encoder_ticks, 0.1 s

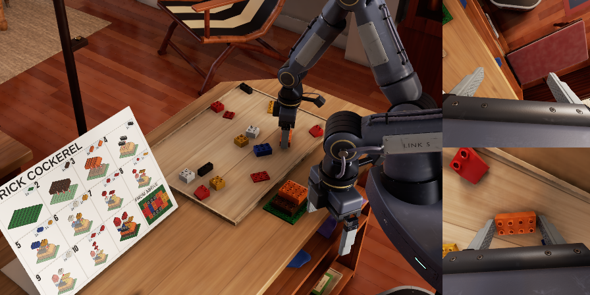R joints 50 21 -12 115 -11 27 -19, 227 -511 26, 0 0 -100, 54 84 0, 74. L joints -35 29 -6 86 -15 75 35, 444 40 268, 0 0 -100, 0 100 0, 110. Torso joints 512. Base. Camera 929 653 1084, -30 -71 -64, -92 38 1
2621,2286,1909,3358,1920,2354,1832,74,1651,2380,1983,3032,1877,2903,2445,110,512,0,0,2048

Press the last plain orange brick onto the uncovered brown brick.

2621,2287,1909,3357,1920,2355,1832,34,1651,2380,1983,3032,1877,2903,2445,110,512,0,0,2048
